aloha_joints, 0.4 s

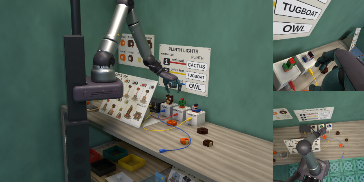R joints -37 33 -17 125 78 -29 -21, 496 64 202, 19 -2 -98, 79 -58 17, 43, tips 15 18 124, 24 76 125, 6 76 125, -10 40 66, -22 39 59. Torso joints 793. Base. Camera -212 -1426 602, 29 93 -24, 95 -30 0
[-0.653, 0.572, -0.300, 2.187, 1.358, -0.501, -0.363, 0.45, 0.015, 0.018, 0.124, 0.024, 0.076, 0.125, 0.006, 0.076, 0.125, -0.010, 0.040, 0.066, -0.022, 0.039, 0.059, 0.793, 0.000, 0.000, 0.000]

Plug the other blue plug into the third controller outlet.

[-0.215, 0.482, -0.152, 2.360, 0.354, -0.555, 0.067, 0.45, 0.015, 0.018, 0.124, 0.023, 0.076, 0.125, 0.006, 0.076, 0.125, -0.010, 0.041, 0.066, -0.021, 0.039, 0.059, 0.793, 0.000, 0.000, 0.000]
